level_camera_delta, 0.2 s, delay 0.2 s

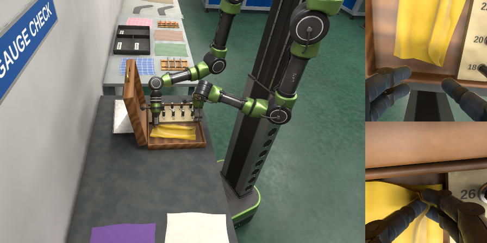R -80 978 1071, 0 100 0, -12 0 99, 0, tips 0 -8 147, 12 4 148, -12 5 148. L 137 888 1052, 0 100 1, -12 -1 99, 36, tips 0 27 146, 12 -26 146, -12 -26 147. Base. Camera 1015, 5 66 75, 100 -7 0

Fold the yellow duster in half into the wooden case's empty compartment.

R500500500500500500528t500484499i500518499m500518499 L500500500500500500485t500493498i500505499m500506499 B500500500
